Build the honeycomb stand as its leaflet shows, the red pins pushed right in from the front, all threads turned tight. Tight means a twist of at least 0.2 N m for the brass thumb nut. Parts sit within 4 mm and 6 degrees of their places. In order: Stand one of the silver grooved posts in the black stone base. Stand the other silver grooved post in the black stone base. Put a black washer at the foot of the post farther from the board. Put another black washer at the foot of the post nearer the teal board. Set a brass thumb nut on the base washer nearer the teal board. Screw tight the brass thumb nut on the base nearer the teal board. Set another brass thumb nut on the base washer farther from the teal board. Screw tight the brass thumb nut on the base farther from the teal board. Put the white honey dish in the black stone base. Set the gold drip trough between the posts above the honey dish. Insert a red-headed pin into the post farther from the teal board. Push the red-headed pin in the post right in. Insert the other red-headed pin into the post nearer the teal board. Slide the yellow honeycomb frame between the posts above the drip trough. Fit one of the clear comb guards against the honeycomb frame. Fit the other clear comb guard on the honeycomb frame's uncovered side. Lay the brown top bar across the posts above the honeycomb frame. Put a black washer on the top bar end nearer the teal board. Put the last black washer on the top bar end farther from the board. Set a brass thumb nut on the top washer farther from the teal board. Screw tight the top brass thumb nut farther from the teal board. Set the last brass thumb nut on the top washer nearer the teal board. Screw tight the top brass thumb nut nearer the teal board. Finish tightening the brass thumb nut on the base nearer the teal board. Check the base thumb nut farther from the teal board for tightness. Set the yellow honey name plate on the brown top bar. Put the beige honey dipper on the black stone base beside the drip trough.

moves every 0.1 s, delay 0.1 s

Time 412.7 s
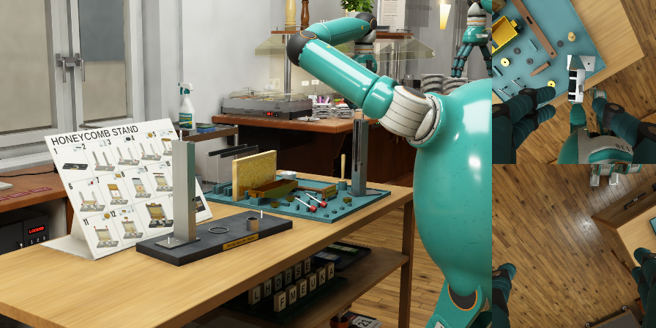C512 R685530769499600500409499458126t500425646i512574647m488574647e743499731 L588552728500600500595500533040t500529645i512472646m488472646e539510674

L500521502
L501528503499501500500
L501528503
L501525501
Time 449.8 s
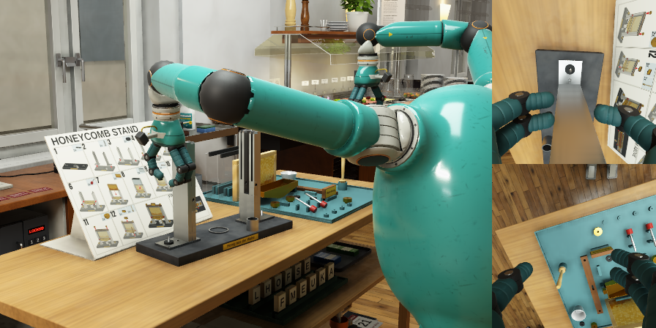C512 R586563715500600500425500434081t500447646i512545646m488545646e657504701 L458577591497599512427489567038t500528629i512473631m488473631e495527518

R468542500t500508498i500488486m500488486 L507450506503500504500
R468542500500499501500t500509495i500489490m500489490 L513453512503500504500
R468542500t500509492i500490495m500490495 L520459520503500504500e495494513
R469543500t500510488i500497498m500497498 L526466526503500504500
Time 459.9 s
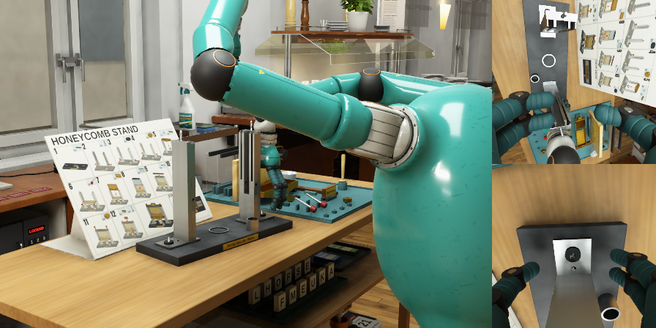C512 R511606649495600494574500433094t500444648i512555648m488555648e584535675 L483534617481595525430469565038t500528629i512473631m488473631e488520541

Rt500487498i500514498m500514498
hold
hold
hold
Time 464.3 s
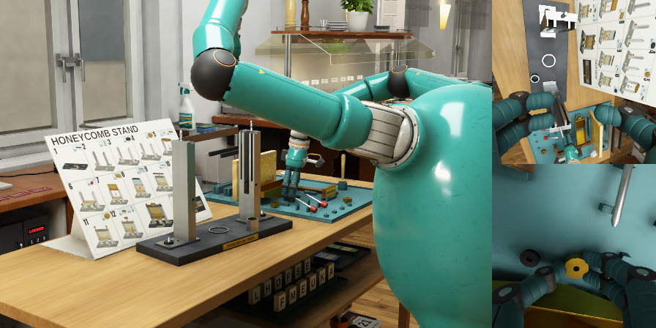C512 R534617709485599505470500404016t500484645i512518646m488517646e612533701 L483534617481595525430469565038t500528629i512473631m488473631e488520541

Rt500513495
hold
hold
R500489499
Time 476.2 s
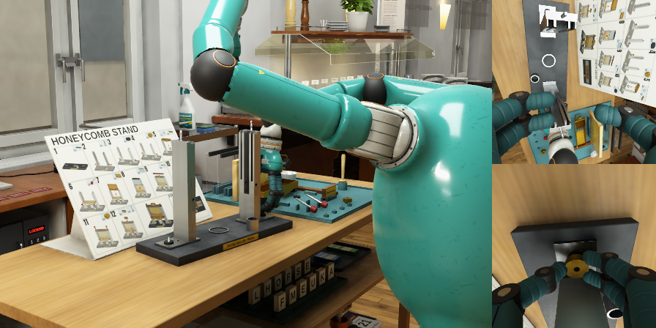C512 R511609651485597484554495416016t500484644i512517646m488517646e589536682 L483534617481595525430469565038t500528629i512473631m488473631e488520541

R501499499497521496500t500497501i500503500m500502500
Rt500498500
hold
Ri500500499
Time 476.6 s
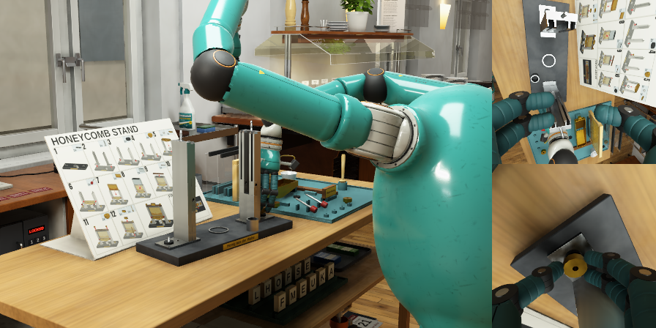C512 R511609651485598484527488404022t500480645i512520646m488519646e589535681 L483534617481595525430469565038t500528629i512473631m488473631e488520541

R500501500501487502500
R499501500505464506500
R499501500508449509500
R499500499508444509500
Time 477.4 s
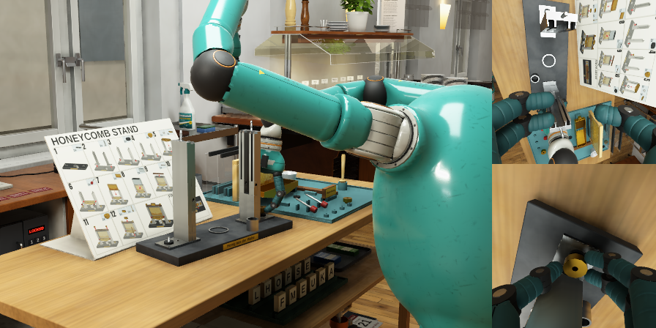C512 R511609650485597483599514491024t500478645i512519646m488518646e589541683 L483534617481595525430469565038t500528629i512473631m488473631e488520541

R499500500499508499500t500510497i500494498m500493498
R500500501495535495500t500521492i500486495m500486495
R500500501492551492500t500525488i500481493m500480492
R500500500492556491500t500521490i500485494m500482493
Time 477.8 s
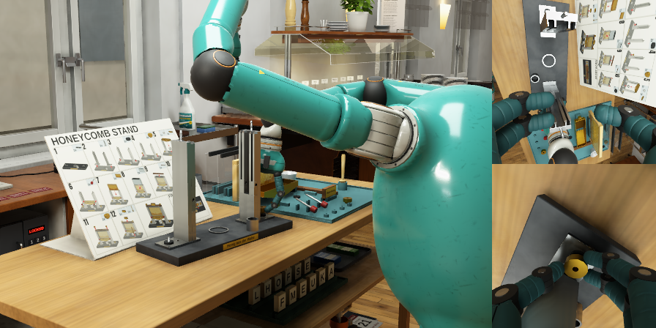C512 R511610650485597484596511476019t500482644i512518645m488517646e589540683 L483534617481595525430469565038t500528629i512473631m488473631e488520541

R501500500492557490500t500510496i500493498m500491497e499489496
R501499500491557491500t500498501i500501500m500501500
R501499499493544493500t500497501i500503500m500502500
R501500499497521496500t500496501i500503500m500503500
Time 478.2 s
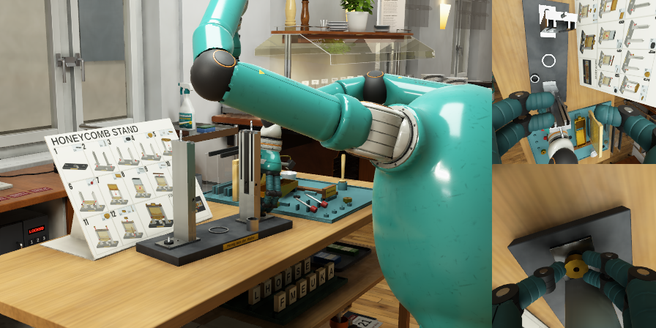C512 R511610651484597484545492411017t500483644i512517645m488517646e589536682 L483534617481595525430469565038t500528629i512473631m488473631e488520541

R500500500501492501500
R500500500505465506500
R499500500508449508500
R499500500508444509500
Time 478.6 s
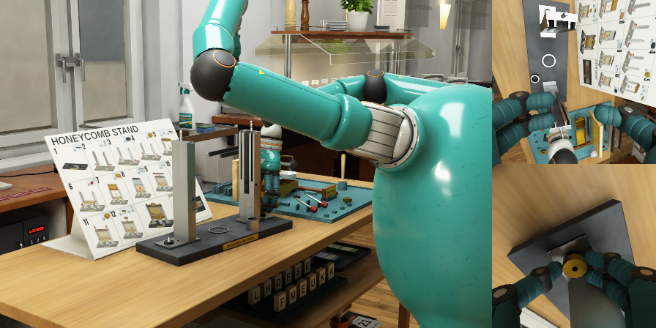C512 R511609650484597483559496420024t500479645i512520645m488520646e589537682 L483534617481595525430469565038t500528629i512473631m488473631e488520541

R499500499508443509500t500503501i500498501m500497500
R500500500509443509500
R500500499506456507500i500497501
R500500500503479504500t500504498i500497499m500497499
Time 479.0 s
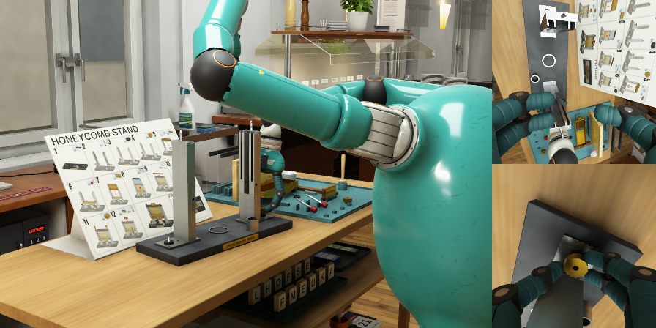C512 R511609650485598484599514491021t500480646i512519647m488518646e589541683 L483534617481595525430469565038t500528629i512473631m488473631e488520541

R500500500499508499500t500511495i500492497m500493497
R500500501495536494500t500513494i500489496m500491497
R500500501493551492500t500511496i500491497m500492498
R501500501492556491500t500508498i500492498m500494499
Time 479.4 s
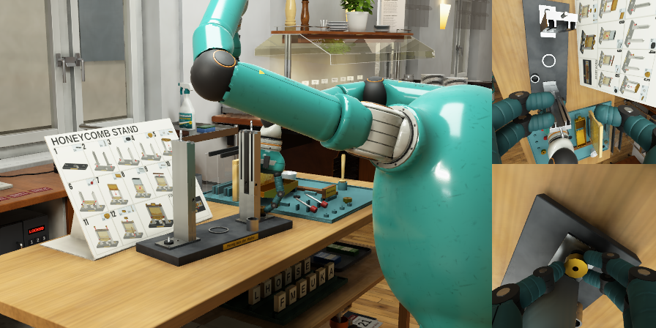C512 R511610650485597484594509466018t500482644i512519646m488516646e589540683 L483534617481595525430469565038t500528629i512473631m488473631e488520541

R501500501491557491500t500504499i500496499m500497499e500489497
R501500501491557491500t500499500i500500499m500500499
R501500500494544493500t500498500i500502500m500502499
R501501500497521496500t500497500i500503500m500503499
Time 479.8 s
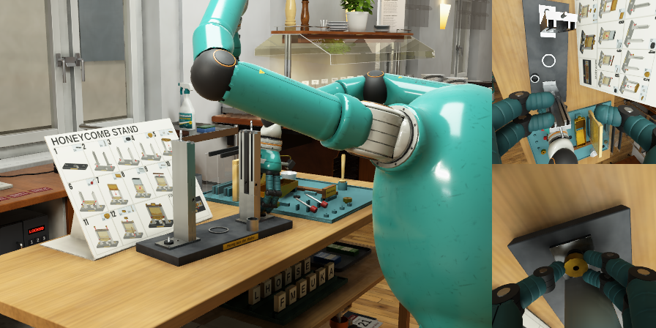C512 R511609651484597484545492411019t500482645i512519646m488517646e589536682 L483534617481595525430469565038t500528629i512473631m488473631e488520541

R501500500501492501500
R500500500505465505500m500501500
R499499499507449508500
R499499499508444509500t500499500m500501501
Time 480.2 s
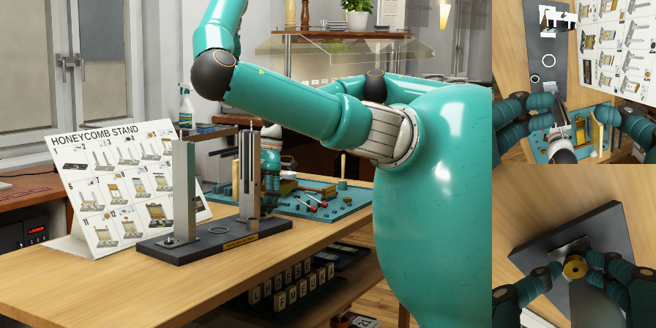C512 R511610651485598484551494414024t500479645i512521646m488520645e589536682 L483534617481595524430469565038t500528629i512473631m488473631e488520541

R499500500508443510500t500503501i500496500m500498501
R500500499508443509500t500499501i500500501m500501501
R500500499507456507500t500506498i500495499m500496499
R499500500503479504500t500516494i500487496m500488496
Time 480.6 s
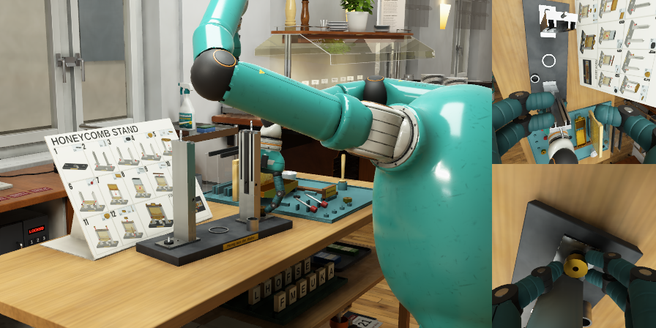C512 R511610650485597483599513490023t500480646i512520647m488520646e589541683 L483534617481595525430469565038t500528629i512473631m488473631e488520541

R500500500499508499500t500520492i500484494m500485495
R500500500495536494500t500514495i500487496m500489497
R501500501492551492500t500512495i500489496m500491497
R501500500492556491500t500511496i500490497m500492498
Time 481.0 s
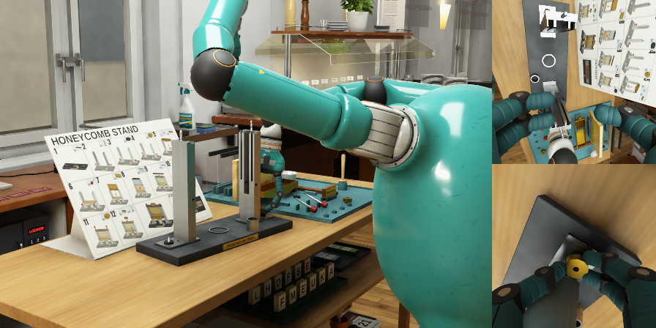C512 R511610650485597484596511476016t500484644i512518646m488516646e589540682 L483534617481595525430469565038t500528629i512473631m488473631e488520541

R501500500492557490500t500505498i500495498m500496498
R501500500491557491500t500500501i500500499m500500499
R501500499493544493500t500498500i500502500m500501499e500491498
R501500499497521496500t500497500i500503500m500502500
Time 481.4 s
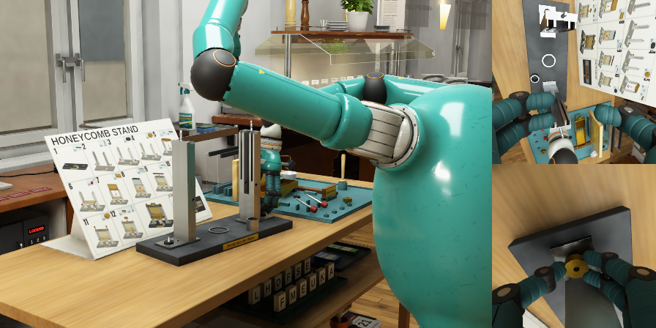C512 R511610651484597484537490408018t500482645i512518646m488517646e589536682 L483534617481595525430469565038t500528629i512473631m488473631e488520541

Ri500503500m500503500
R500500500m500502500
Ri500501500
hold
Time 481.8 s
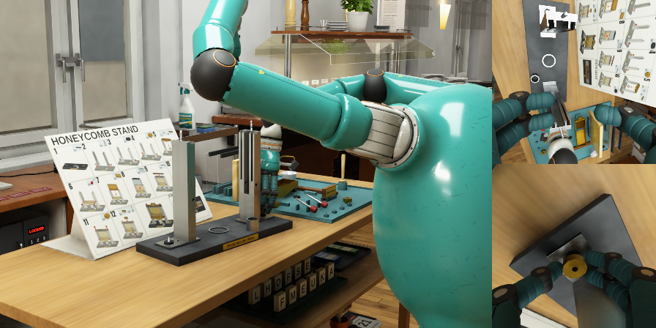C512 R511610650485598484527488405024t500480644i512521646m488520646e589535681 L483534617481595525430469565038t500528629i512473631m488473631e488520541

R500500500500496501500
R500500500503476504500
R500500500506455508500
R499500500508445509500
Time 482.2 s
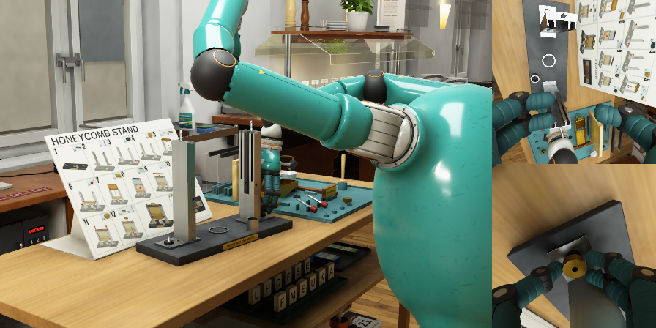C512 R511610650485597483551493414024t500480644i512521646m488520646e589536682 L483534617481595525430469565038t500528629i512473631m488473631e488520541

R499500500509443509500t500498501i500497501m500498501
R499500499508443509500m500497501
R500500499508448509500t500498501i500496501
R500500500505468506500t500506499i500496499m500497499
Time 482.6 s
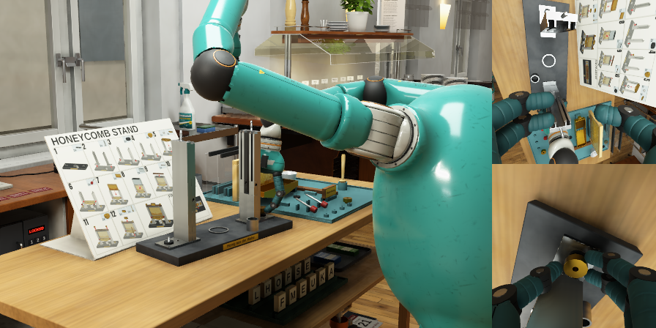C512 R511610650485597483599514491024t500478645i512519647m488518647e589541683 L483534617481595525430469565038t500528629i512473631m488473631e488520541

R500499501501493501500t500515495i500491496m500491496
R500500501497522496500t500521491i500485493m500486494
R500500501494545493500t500513495i500491496m500491496
R500500501492555491500i500491497m500490497
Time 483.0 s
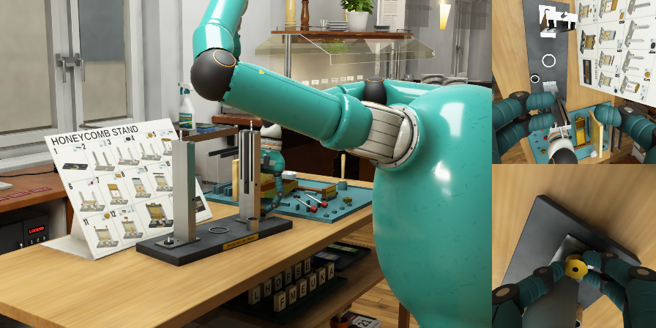C512 R511610650485598484596511476018t500482644i512517646m488517646e589541683 L483534617481595525430469565038t500528629i512473631m488473631e488520541

R501500501491557491500t500509497i500493498m500492498
R501500500491557491500t500503499i500497499m500497499e500489498
R501500500492553491500t500499500i500500499m500500499
R500499500495532494500t500497500i500503500m500501499
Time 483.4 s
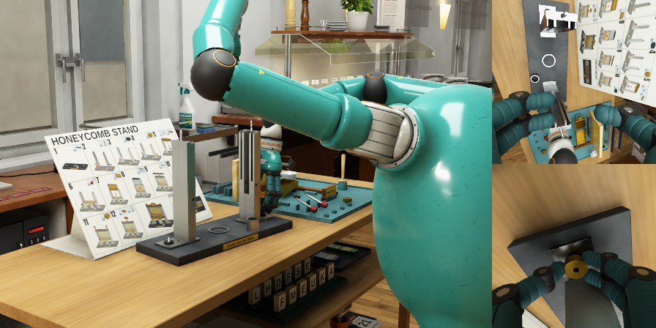C512 R511610651485597484537490408019t500482644i512517646m488518646e589536682 L483534617481595524430469565038t500528629i512473631m488473631e488520541

R500499500499507499500t500497500m500502499
R500500500503478504500m500502500
R499500500507455507500
R499500499508445509500t500499500i500502500m500502500
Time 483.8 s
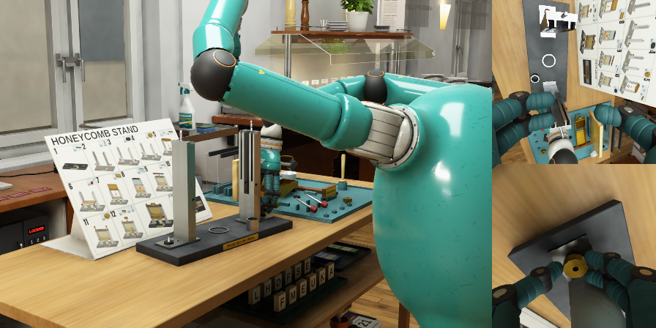C512 R511610651485597483551493414023t500479644i512520646m488520646e589536682 L483534617481595525430469565038t500528629i512473631m488473631e488520541

R500500499508443509500t500502501i500498501m500498501
R500500500508443509500i500497501m500497501
R500500499508448509500t500503501
R500500499505468506500t500502499i500498499m500498499
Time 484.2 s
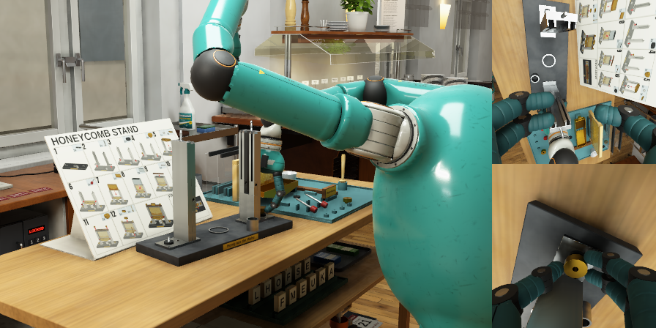C512 R511610650485597483599514490022t500480645i512519647m488519647e589541683 L483534617481595525430469565038t500528629i512473631m488473631e488520541

R500500500501493501500t500509497i500493498m500495498
R500500501497522496500t500513494i500489495m500491496
R500500501494545493500t500508497i500493497m500495498
R500500501492555491500t500508498i500492498m500494499
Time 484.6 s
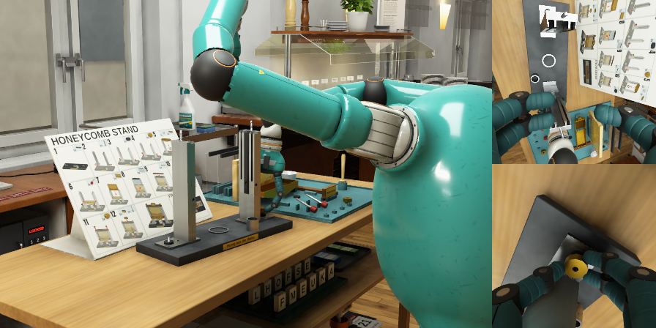C512 R511610650485597484594509466018t500482644i512518646m488517646e589540683 L483534617481595525430469565038t500528629i512473631m488473631e488520541

R501500501491556491500t500506498i500494498m500495499
R501500501492557491500t500502499i500498499m500498499
R501500500492553491500t500499500i500501500m500500499e499489497
R501500500495532494500t500497500i500502500m500502499
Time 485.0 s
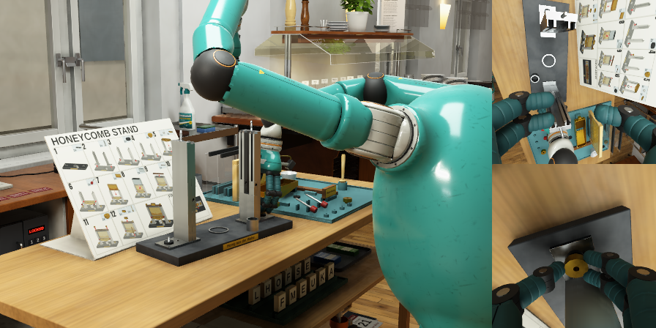C512 R511610651485597484545493411019t500482644i512519646m488518646e589538682 L483534617481595525430469565038t500528629i512473631m488473631e488520541

R501500500499507499500i500503500m500502500
R500500500503478504500
R499500500506455507500t500499500m500501500
R499500499508445509500
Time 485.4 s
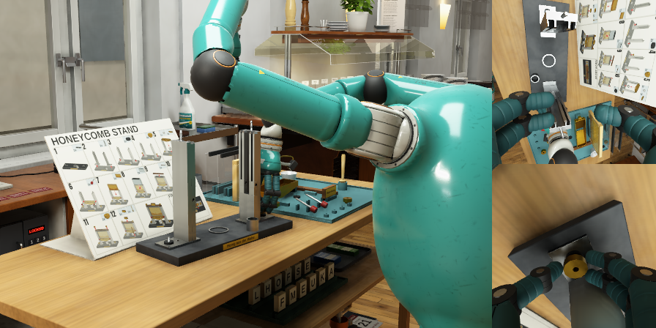C512 R511610651485597483559496420024t500479645i512521646m488520646e589537682 L483534617481595525430469565038t500528629i512473631m488473631e488520541

R500500499508443509500t500502501i500496501m500497501
R500500499508444509500t500502500i500498500m500499500
R499500499508447509500t500511497i500491498m500492498
R500500500505467506500t500502499i500497499m500498499
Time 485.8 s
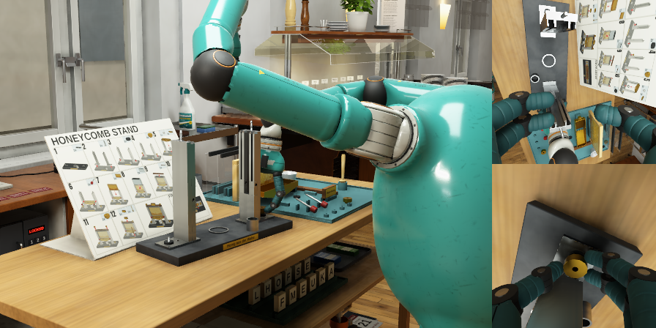C512 R511610650485597483598512481022t500480645i512520647m488518646e589540683 L483534617481595525430469565038t500528629i512473631m488473631e488520541

R500499500501493501500t500508497i500492497m500494498
R500499500497522496500t500513495i500488496m500489497
R500500501494545493500t500515494i500487495m500489496
R500499501492555492500i500488496m500489496
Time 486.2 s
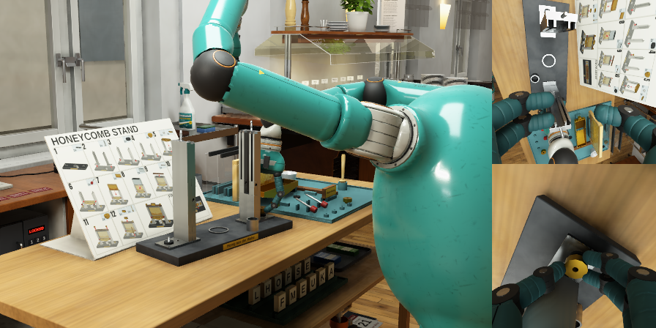C512 R511610650485598484594509466017t500483644i512517646m488516646e589540683 L483534617481595525430469565038t500528629i512473631m488473631e488520541

R501499501491557491500t500510496i500491497m500492497
R501499500491557491500t500503499i500497499m500497499
R501500500492553491500t500499500i500501500m500501500e499489496
R501500500495533494500t500497501i500502500m500502500
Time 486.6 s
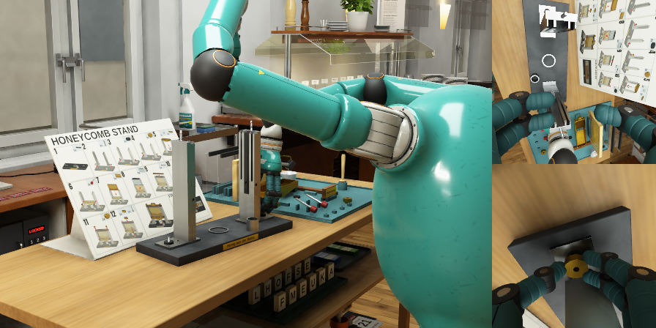C512 R511610651484597484546492411017t500483644i512518646m488517646e589538683 L483534617481595525430469565038t500528629i512473631m488473631e488520541

Rt500496501i500503500m500502500
Rt500498500
R500500500500500500500
Rt500499500i500501500m500502500
Rt500498500i500501500m500503500
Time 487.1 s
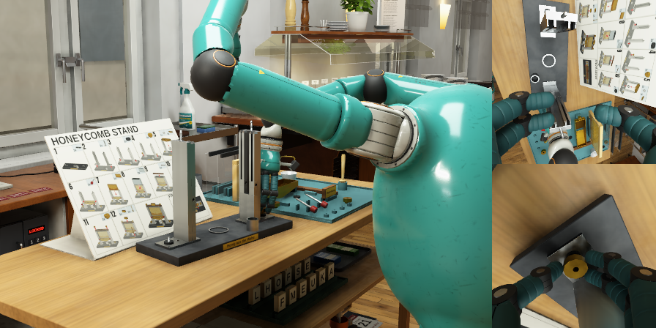C512 R511610651485597484527488405023t500479644i512521646m488519646e589536682 L483534617481595524430469565038t500528629i512473631m488473631e488520541

R500500500501496501500t500498501i500502500
R499500500503476504500t500498501
R499500500506455507500m500501500
R499500499508445509500t500499500
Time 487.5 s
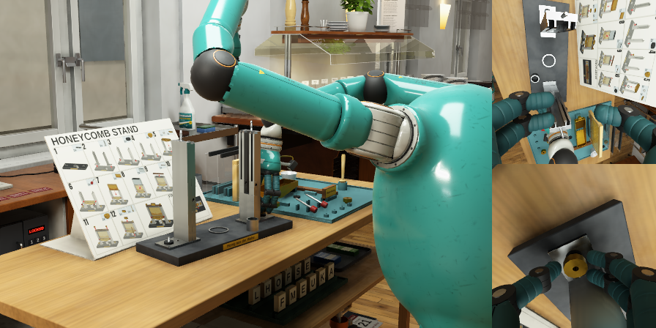C512 R511610651485597483551493414028t500477645i512522646m488522646e589536682 L483534617481595525430469565038t500528629i512473631m488473631e488520541

R500500499509443509500t500504500i500497500m500496500
R500500499509443509500t500505500i500496500
R500500499508447509500m500496500
R500500500504468505500t500501500i500500501m500499500
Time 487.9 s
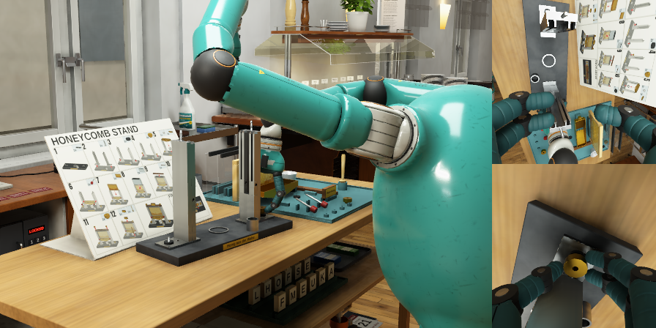C512 R511610650485597484598512482022t500480645i512520646m488519646e589540683 L483534617481595525430469565038t500528629i512473631m488473631e488520541

R500500500501493501500t500507497i500495498m500495498
R500500500497522497500t500514494i500490496m500490496
R500500501493545493500t500516494i500488496m500489496
R500500501492555491500i500490497
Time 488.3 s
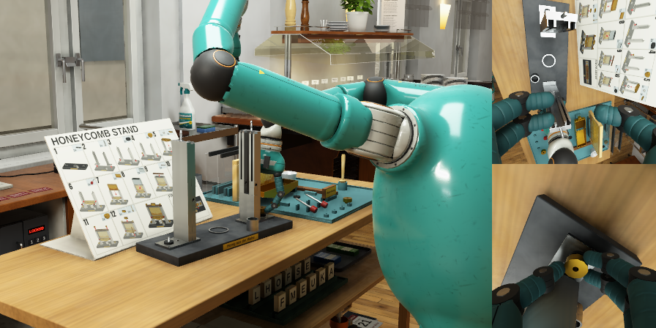C512 R511610650485597483594509466018t500483645i512518645m488518646e589540683 L483534617481595525430469565038t500528629i512473631m488473631e488520541

R501499500492557490500t500511496i500493498m500492498
R502499500492557491500t500503499i500498499m500497499
R501500500492553492500t500498500i500501500m500501500
R501500499494533495500t500496500i500503500m500502500
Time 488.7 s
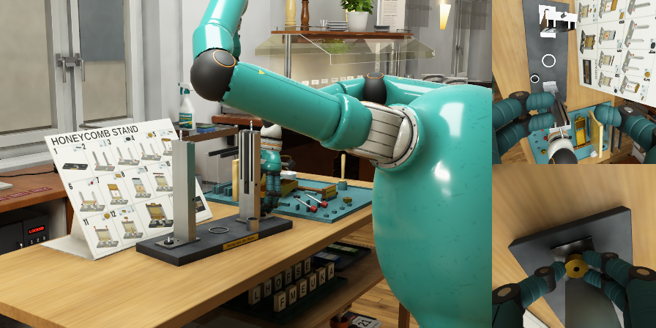C512 R511610651484597484546493411018t500483645i512518646m488518646e589538682 L483534617481595525430469565038t500528629i512473631m488473631e488520541

R501500499498507498500i500503500m500503500
R500500500503478503500m500502500
R499500500507455507500i500501500
R499500500508445509500
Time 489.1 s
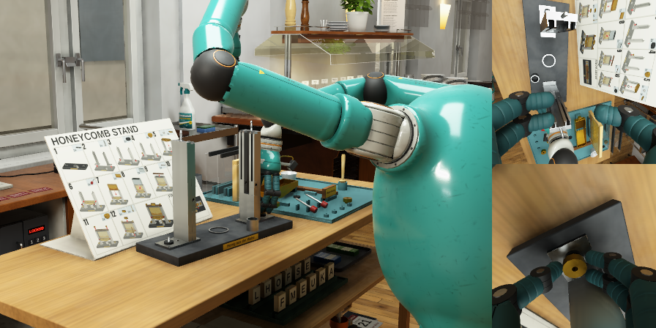C512 R511610650485597483559496420024t500479645i512521646m488520646e589538682 L483534617481595525430469565038t500528629i512473631m488473631e488520541

R499500499508443509500t500502501i500498501m500497501
R500500499508443510500t500503501i500497501
R500499499508447509500i500496501
R500499500505468505500t500505498i500496498m500496498
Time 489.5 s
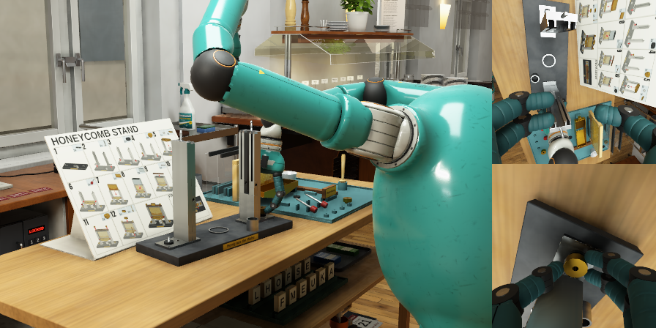C512 R511610650485597483598512482022t500480646i512519647m488519647e589541683 L483534617481595525430469565038t500528629i512473631m488473631e488520541

R500500500501493501500t500512495i500492496m500491496
R500501500497522497500i500491496e500494499
R500500501494545493500t500509497i500493498m500494498
R500499501492555491500t500507498i500494499m500495499
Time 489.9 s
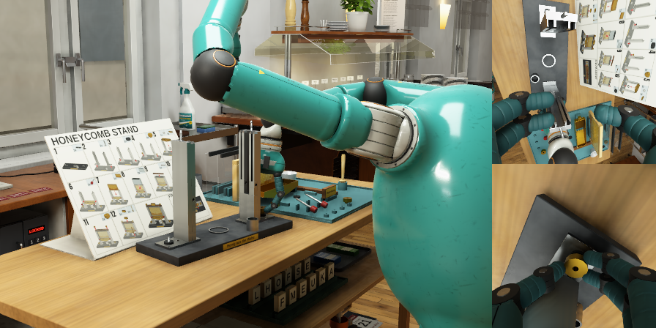C512 R511610650485597484594509466018t500482645i512518646m488516646e589540683 L483534617481595525430469565038t500528629i512473631m488473631e488520541

R501500501491557491500t500506498i500495499m500496499
R501500501491557491500t500502499i500498499m500498499
R501500500492553491500t500499500i500501499m500500499
R501500500495533494500t500497500i500502499m500502499
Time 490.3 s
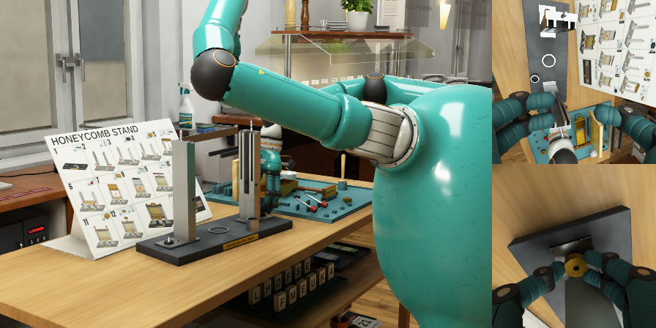C512 R511610651484597483537490408020t500481645i512519646m488518646e589537682 L483534617481595525430469565038t500528629i512473631m488473631e488520541

R501501500499507498500t500497500i500503500m500502500
R500501500503478503500m500502500
R500500499507455508500i500501500
R499499499508445509500t500499500m500502500
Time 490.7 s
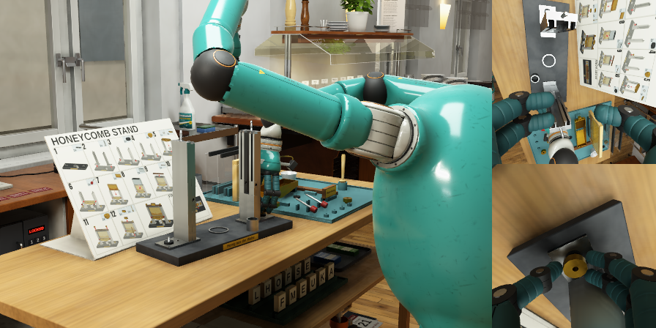C512 R511610650485597483550493414025t500479645i512521646m488519646e589537682 L483534617481595525430469565038t500528629i512473631m488473631e488520541

R499499500508443509500t500503501i500497501m500497501
R500500500508443509500
R500500499508447509500i500497501
R500499499505468506500t500503499i500498499m500498499
